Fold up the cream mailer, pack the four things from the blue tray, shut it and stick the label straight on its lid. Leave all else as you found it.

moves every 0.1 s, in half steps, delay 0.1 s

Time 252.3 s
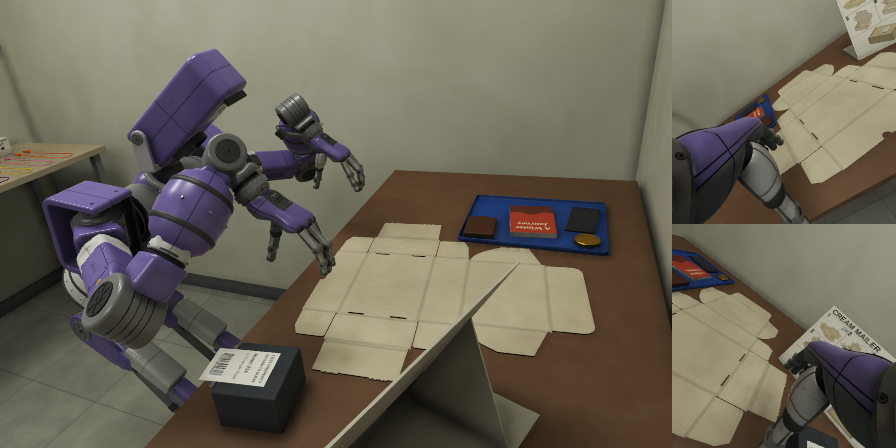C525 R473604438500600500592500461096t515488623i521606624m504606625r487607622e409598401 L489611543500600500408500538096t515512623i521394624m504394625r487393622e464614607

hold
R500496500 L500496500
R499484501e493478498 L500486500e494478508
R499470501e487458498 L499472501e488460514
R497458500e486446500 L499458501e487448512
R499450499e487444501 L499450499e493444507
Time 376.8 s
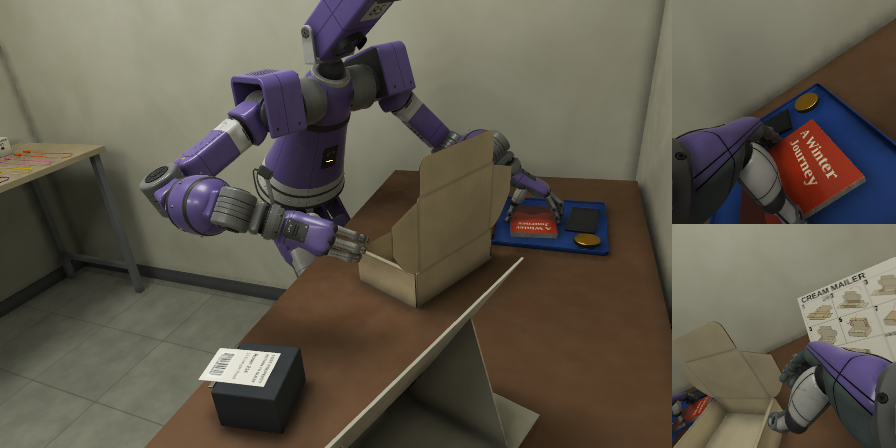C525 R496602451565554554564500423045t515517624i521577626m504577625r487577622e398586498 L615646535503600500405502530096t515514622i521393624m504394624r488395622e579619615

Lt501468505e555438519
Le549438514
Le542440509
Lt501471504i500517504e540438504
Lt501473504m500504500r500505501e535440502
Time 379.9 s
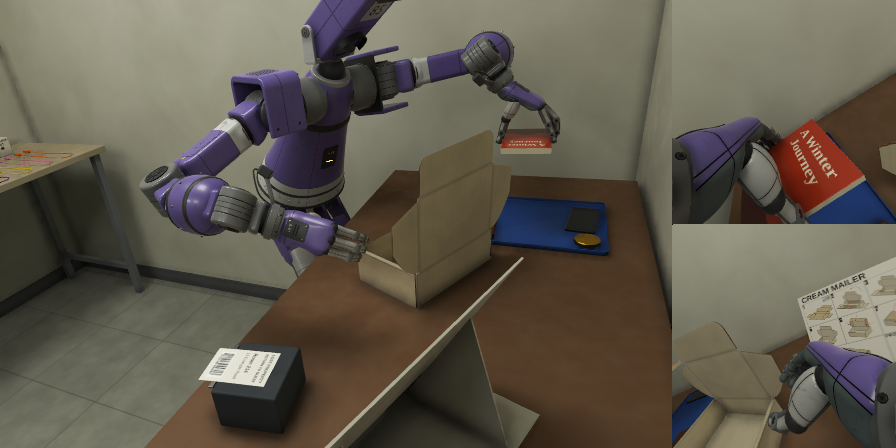C525 R496602451565554553564500423045t515517624i521577626m504577625r487577622e399586498 L606586532502600499407503535096t515513622i521393624m504394624r487394622e606550612

L397474488500552500500
L376498486500560500500
L377500482501556501500e499488470
L386500460501540501500e493476432
L399502436500520500500e482472392
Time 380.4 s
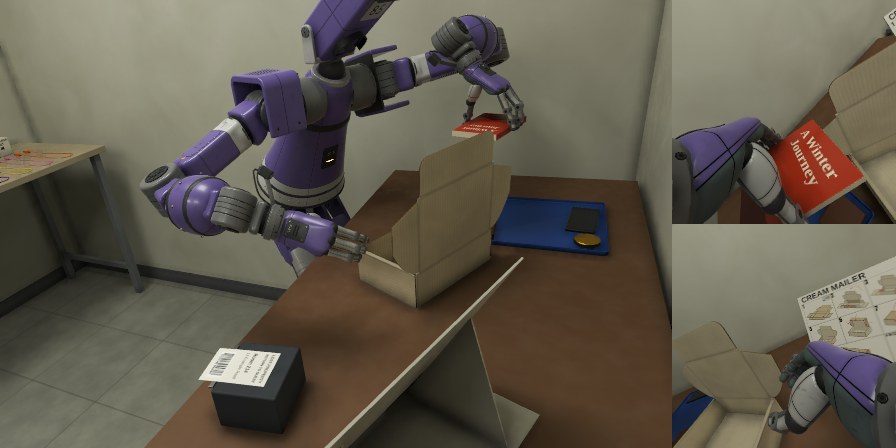C525 R496602451565554554564500423045t515517624i521577626m504577625r487577622e399586498 L580577529502600498429503571096t515513622i521393624m504394624r487394622e605545608

L405502419e470472371
L410502415e461476373
L417516422e455490385
L428534434e457504403
L447570451e470528429
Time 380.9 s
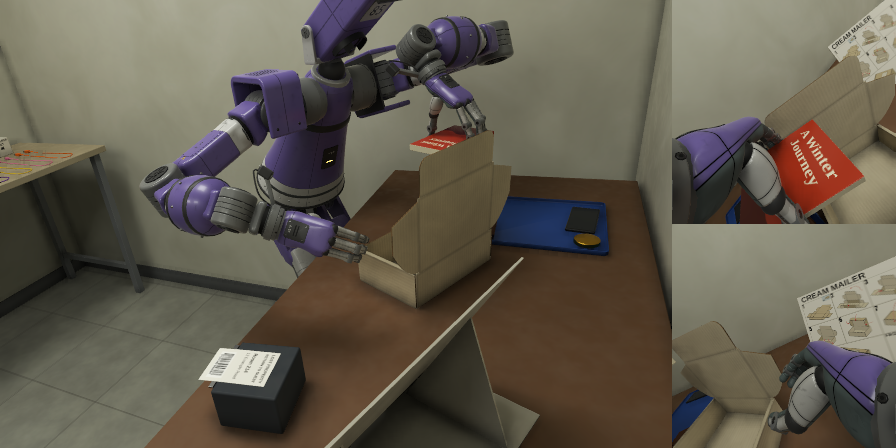C525 R496602451565554554564500423045t515517624i521577626m504577625r487577622e398586498 L555578509502600498436503577096t515513622i521393624m504394624r487394622e597539577

Re500500500 L467602468e484550452
Re500502500 L476620478e489564463
L478620480e485566464
L476624478e484570466
L475620477e479570467
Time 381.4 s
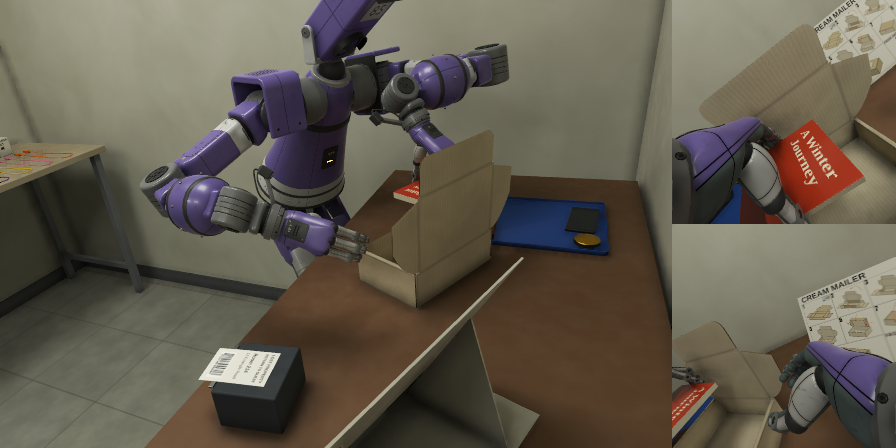C525 R496602451565554553564500423045t515517624i521577626m504577625r487577622e399586498 L545604499502600498436503577096t515513622i521393624m504394624r487394622e591551562

L469604471e470564463
L467580465e464550463
L476572476t499473504m500507501r501507502e474544475
L492578491e486546491
L500580500e492546500
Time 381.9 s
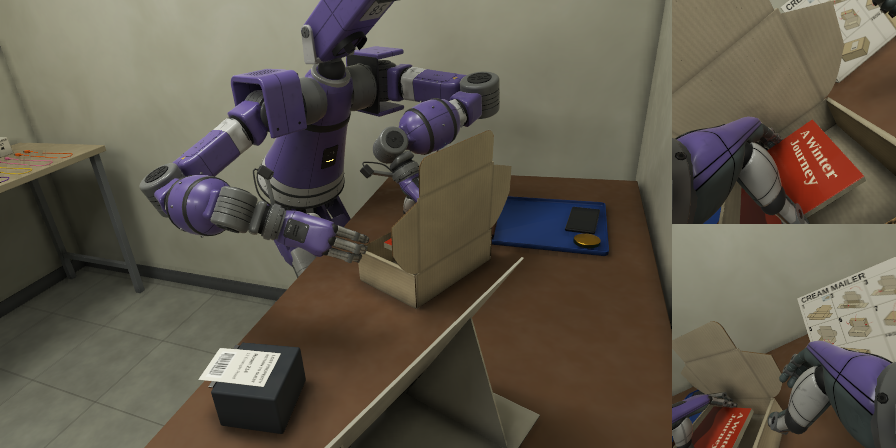C525 R496602451565554553564500423045t515517624i521577626m504577625r487577622e398586498 L538629492502600498436503577096t515513622i522393624m504394624r487394622e583566553

L503576500e493540501
L500558500
L500538500
L500516500
Lt499475504m500506501r501506501
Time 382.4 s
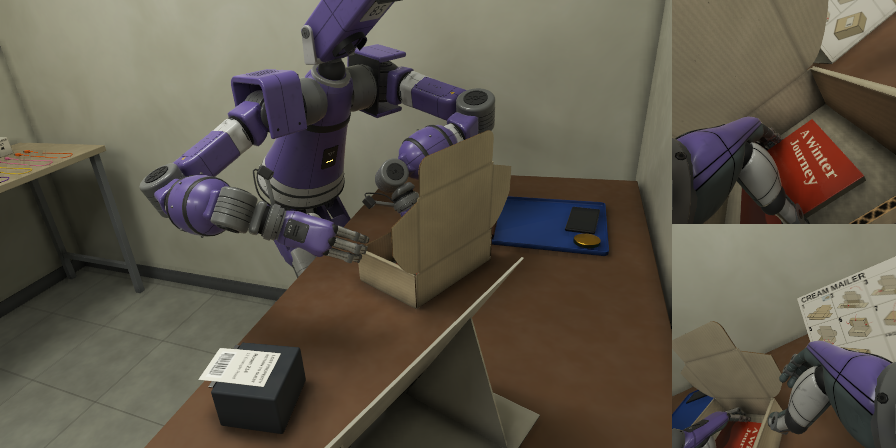C525 R496602451565554553564500423045t515517624i521577626m504577625r487577622e398586498 L538646492502600498436503577096t515514622i521393624m504394624r488394622e581576552

Lt499477504i499518504m500505501
Lt499479504i499517504
Lt499485504i500512504m500504501r500504501
Lt500495501i500504501m500501500r500501500
L500508503t500499500i500499500m500499500r500499500
Lt501500500i500498499m500498500r500498500
L501498501t500501500i500498499m500498500r500498499
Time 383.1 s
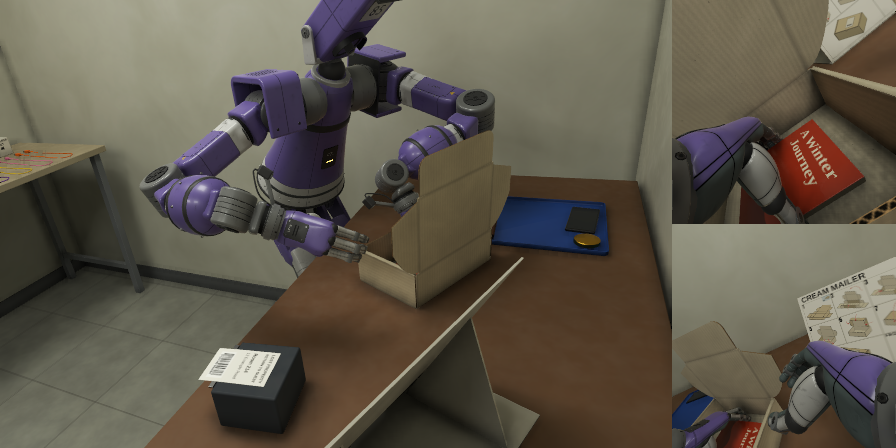C525 R496602451565554553564500423045t515517624i521577626m504577625r487577622e398586498 L538646492502600497436503577096t515515622i521391623m504393624r488393621e581576552

L501464501501500501500t500502500i500498499m500497500r500498499
L501426501t500502499i500497498m500497499r500497498e513456502
L500402500t500502499i500499499m500498500r500498499e511442500
L504404504503500500500t500499500i500501500m500501500r500501500e513442504
L524416527t500498501i500503502m500502501e531448526
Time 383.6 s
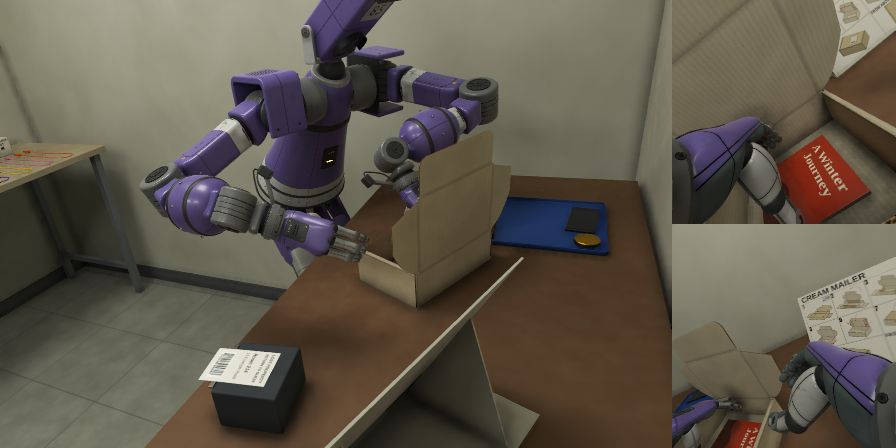C525 R496602451565554553564500423045t515517624i521577626m504577625r487577622e399586498 L538628492501600498436502577096t515518621i521389621m504390624r488390620e584566553

L549434553t500497501i500503502r500501501e550460555
L571460573e566470583
L588484582t500498501e567484605
L593500580i500501500e563494617
L599498574e556492630
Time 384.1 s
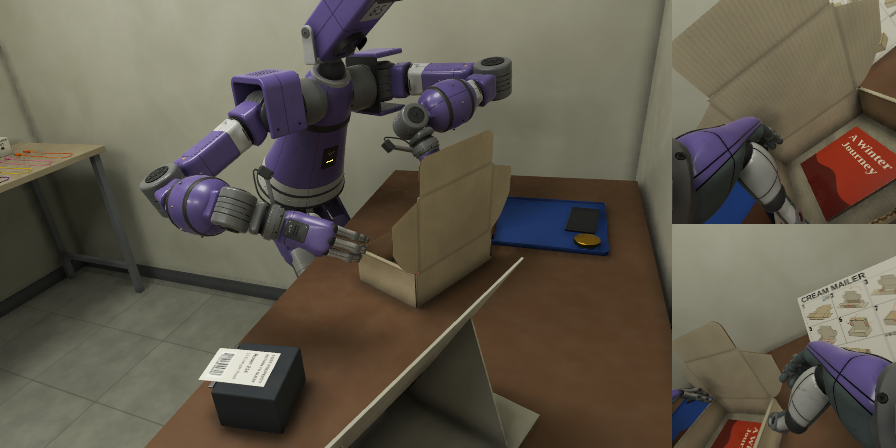C525 R496602451565554553564500423045t515517624i521577626m504577625r487577622e398586498 L557618510501600498436502577096t515515622i521393623m504392624r488391621e600559576

L602500568e543494634
L608498563500498500500e529494636
L612500547500494500500e515496619
L618500531500488500500
L618502519500484500500
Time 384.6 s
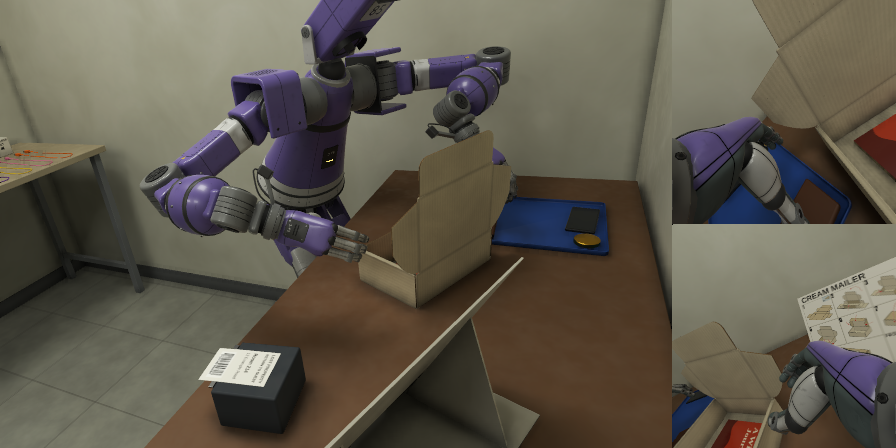C525 R496602451565554553564500423045t515517624i521577626m504577625r487577622e398586498 L582618524501600498434502575096t515514622i521393623m504392624r488391621e606558604

L624502514500482500500
L624502511500482500500
L621502511501482499500e498494527
L623504512501482499500e498494518
L623502512499482499500e498498510
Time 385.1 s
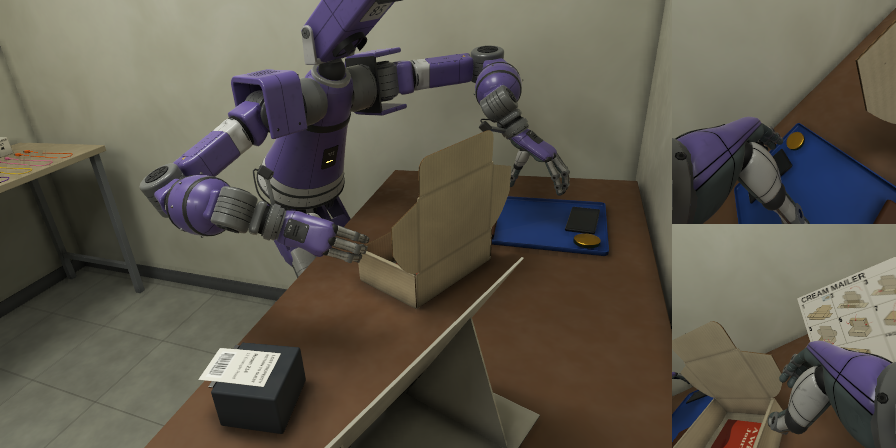C525 R496602451565554553564500423045t515517624i521577626m504577625r487577622e398586498 L615619528501600500423501563096t515514622i521393623m504392624r488391621e606558618

L621502511499482499500
L616508511500482497500
L588536507499486499500
L554560504499492499500
L525550503
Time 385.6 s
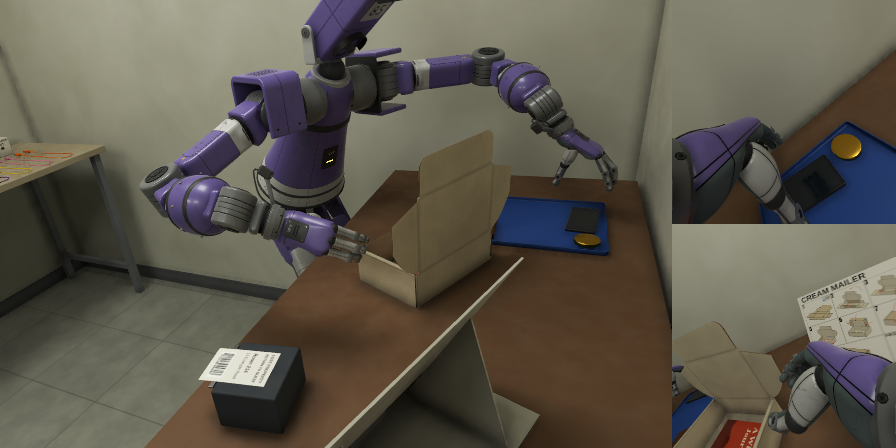C525 R496602451565554553564500423045t515517624i521577626m504577625r487577622e398586498 L643624531501600499414501551096t515514622i521393623m504392624r488391621e606559617

hold
hold
L499500499
L499504499t500496501i500502501m500503501r500504501
L499516499t500494502i500507502m500505501r500506501
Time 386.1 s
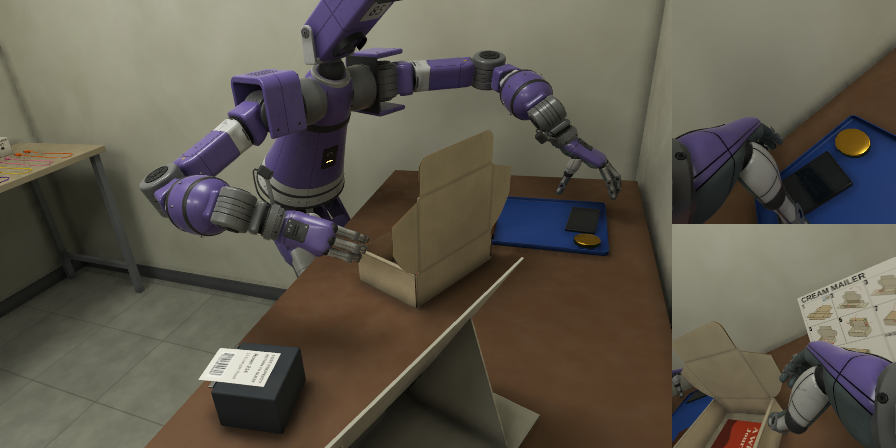C525 R496602451565554553564500423045t515517624i521577626m504577625r487577622e398586498 L645628531502600499414502551096t515514622i521393623m504392624r488391621e606562615

L496530501i500508502m500505501
L496538501500498500500t500498501i500503501m500505500r500505500
L496538501t500496500i500503500m500505500r500504500e500508492
L496538501t500498500i500502500m500499500e500506492
L497534500t500492502i500505501m501500500
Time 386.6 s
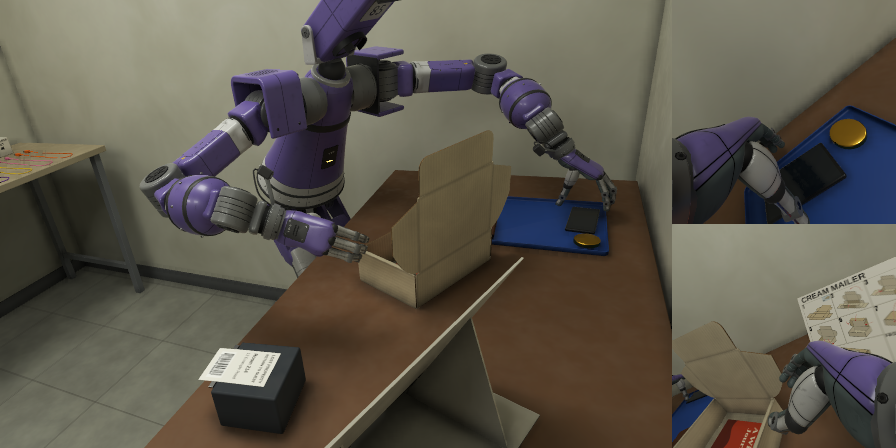C525 R496602451565554553564500423045t515517624i521577626m504577625r487577622e398586498 L644636531502600499414502550092t515508624i521401625m504400625r488400622e606564614

L499534501t500499500i500500501m500502500
L500528500t500499501i500502501m500501500
L500518500t500493501i500506500m500502500
L500506500t500484503i500510501m500504501
Lt500484502i500508501m500504501
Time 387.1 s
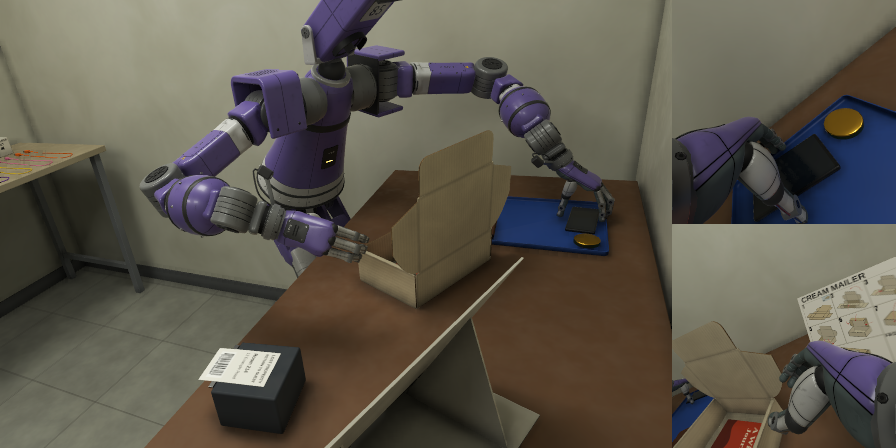C525 R496602451565554553564500423045t515517624i521577626m504577625r487577622e398586498 L644643531502600499414502550076t515497627i521409627m504402626r488400622e606567612

Lt500508498i500493499m500499500
L500502500i500490498
L497504503t500513498i500494499m500499499
L494504503t500505498i500497499m500498499
L494504503
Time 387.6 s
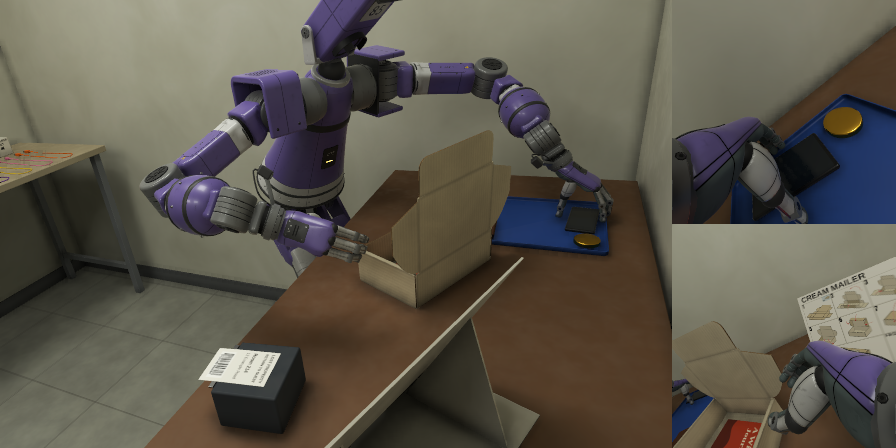C525 R496602451565554554564500423045t515517624i521577626m504577625r487577622e398586498 L644644531502600499414502550087t515504625i521402626m504403625r488400622e606567613

L493504504i500499500m500499500r500501500
L494504506t500501500r500502500
L493504504
L493502504
L493502504
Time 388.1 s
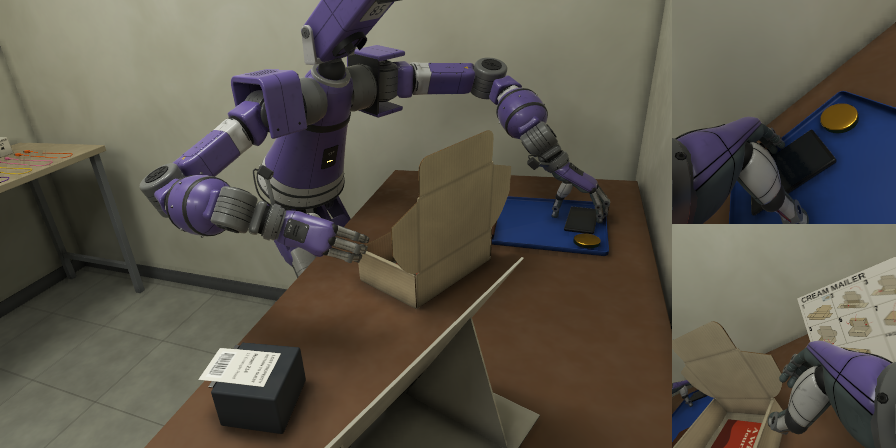C525 R496602451565554554564500423045t515517624i521577626m504577625r487577622e398586498 L642645533502600499414502550089t515505624i521401625m504401625r488401622e606567614

L494504503
L493504504
L493504504
L494504506
L494506506
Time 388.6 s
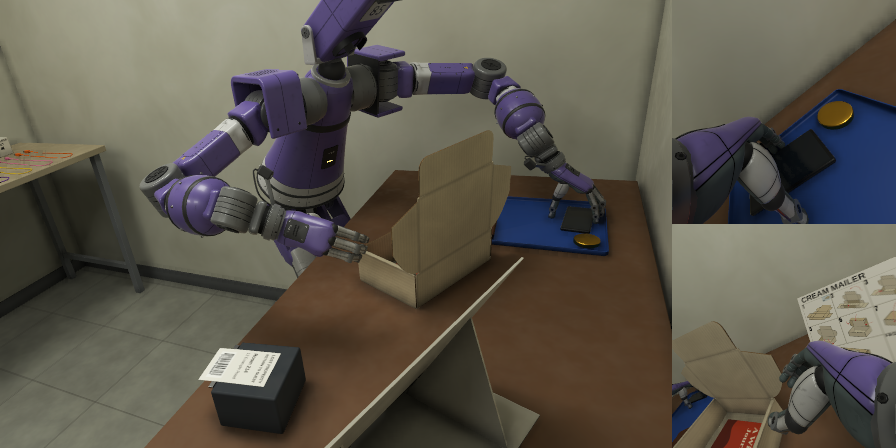C525 R496602451565554554564500423045t515517624i521577626m504577625r487577622e398586498 L640645533502600499414502550088t515504625i521401625m504401625r488401622e606567615

L493506507
L493506507
L493506504
L494506503
L497506503t500501499
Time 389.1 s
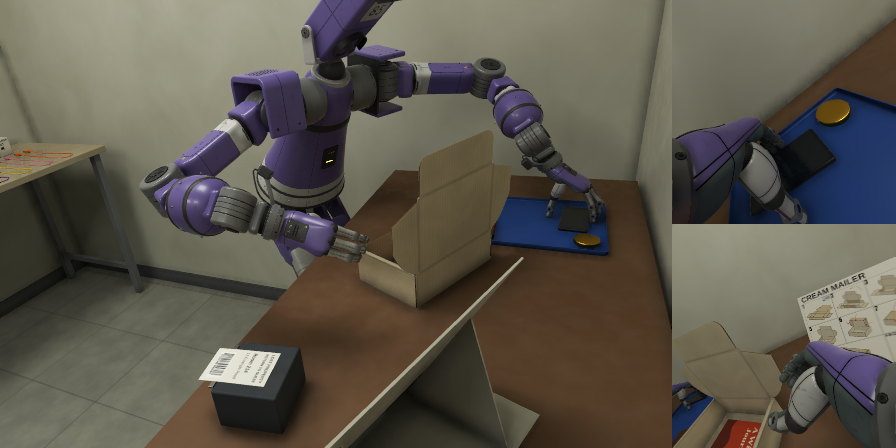C525 R496602451565554554564500423045t515517624i521577626m504577625r487577622e398586498 L639645534501600499414502550088t515504625i521401625m504401625r488401622e605567616

hold
Lt500502499
hold
Li500501500
Lt500495501i500503500m500503501r500503500
L503506500t500489500i500505500m500509500r500509500
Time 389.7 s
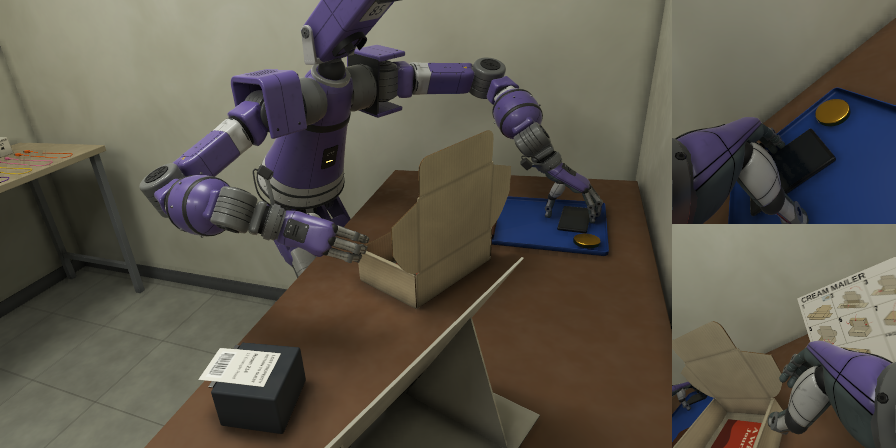C525 R496602451565554554564500423045t515517624i521577626m504577625r487577622e398586498 L639645534502600499414502550089t515505624i521401625m504401625r488401622e605567616

L504506499t500485501i500499500m500512500r500512500
L506508497t500486501m500512500r500512500
L506508497t500485500m500512500r500511500
L509510497t501492501i500505501m500499500r500498500
L509510497500500497500t501481499i500513501m500501499r500496500
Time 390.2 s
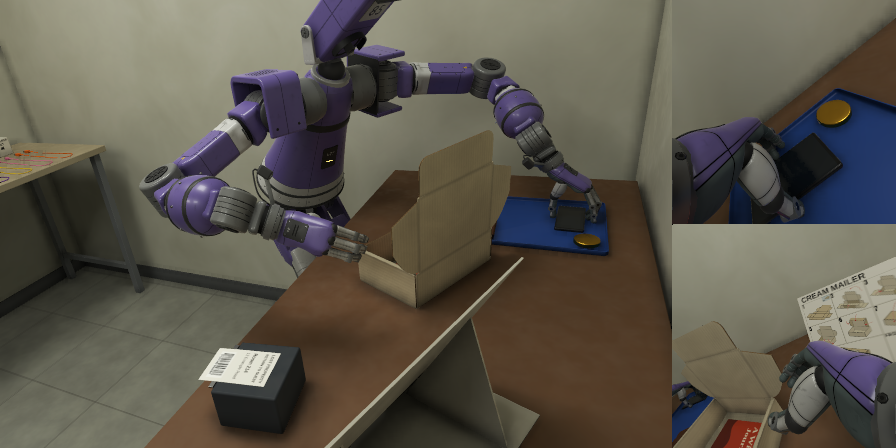C525 R496602451565554553564500423045t515517624i521577626m504577625r487577622e398586498 L639645534501600499414501550072t514496624i521401625m504416625r488417622e605567616

Lt502469497i499519501m500504499
Lt502466496i499516500m500507499r500502500
Lt502469495i500514499m500512499r500504500
Lr500504500
Lt502469495i500515499m500513499r500504500
Lt502468494r500504500
hold
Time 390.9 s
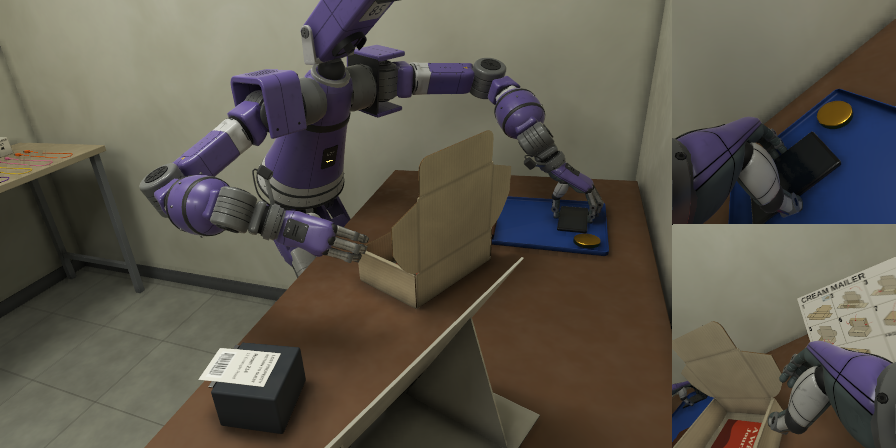C525 R496602451565554553564500423045t515517624i521577626m504577625r487577622e398586498 L640645533501600499414501550063t515491624i521413626m504414625r488416622e606567615

hold
L501484501
L501454501499500496500
L503416500
L496400499
L470398490500502500500m501514497e500462511
L441416482
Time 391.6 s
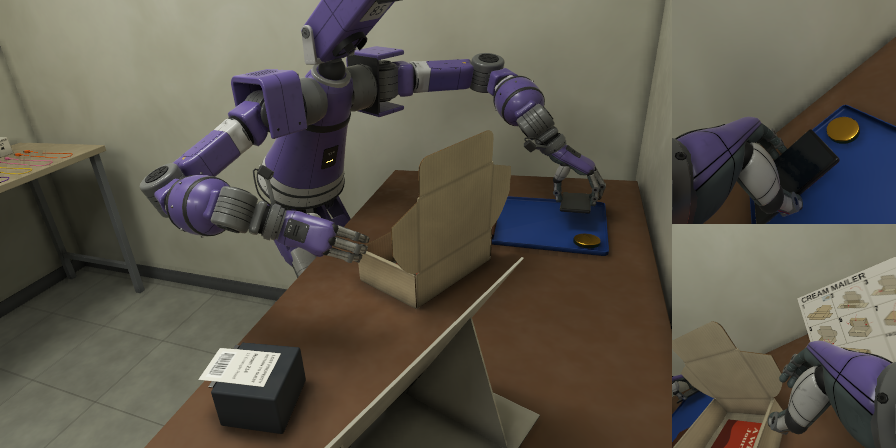C525 R496602451565554554564500423045t515517624i521577626m504577625r487577622e398586498 L639628533503600498414504550062t515490624i521413626m504414626r488418622e605561620

L410452484500506500500
L387484489500510500500
L377500493500512500500
L376502492501514501500e503498480
L371502493501514501500e503496466
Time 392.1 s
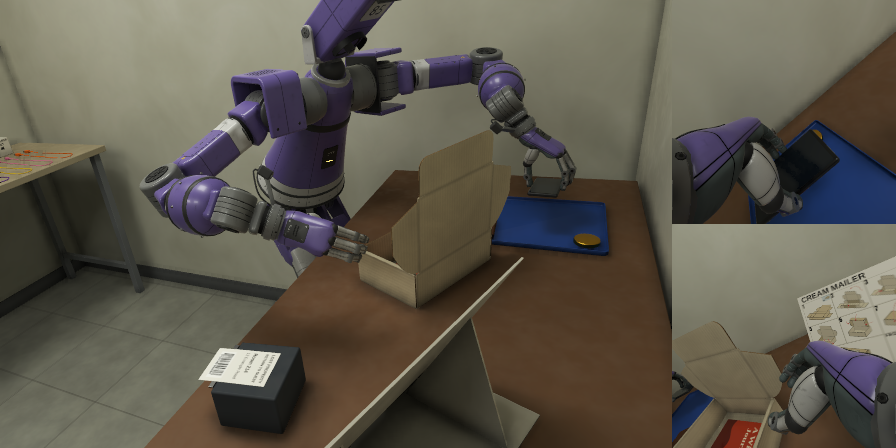C525 R496602451565554554564500423045t515517624i521577626m504577625r487577622e398586498 L616619530504600498417504556062t515490624i521413626m504414626r488418622e605560620

L377500491501512501500e505498456
L380502482501512501500t500469494e504502435
L382502469501512501500e502500412
L392504451501512501500e494504392
L398500434500512500500e484504379
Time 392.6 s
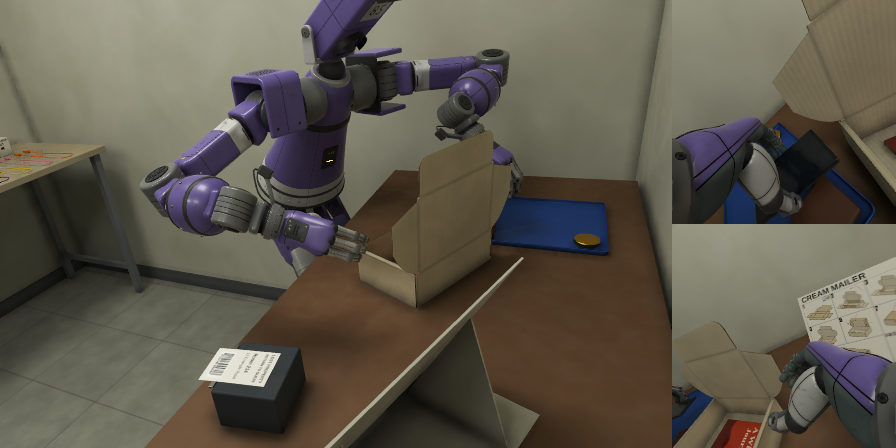C525 R496602451565554554564500423045t515517624i521577626m504577625r487577622e398586498 L584619526503600498424504565062t514490624i521413626m504414626r488418622e606560605

L400502425500512500500e473506374
L402500425500512503500e460508380
L401500426500512503500e451506386
L404502426500512500500e443508391
L409510429499510499500e440512403
